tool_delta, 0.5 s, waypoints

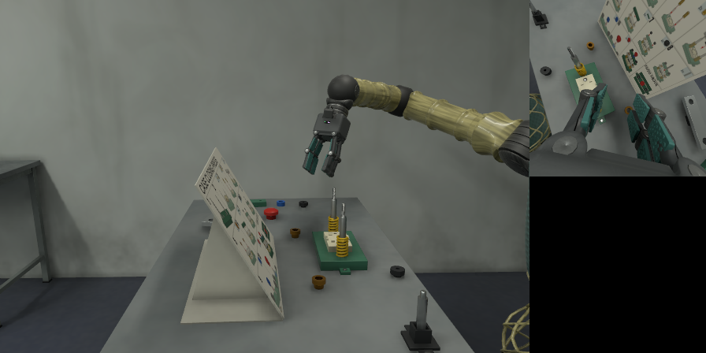R 142 229 1103, -33 85 -41, -77 0 64, 46. Camera 439, 0 22 97, 100 2 0

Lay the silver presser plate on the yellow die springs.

R503681555511487478534
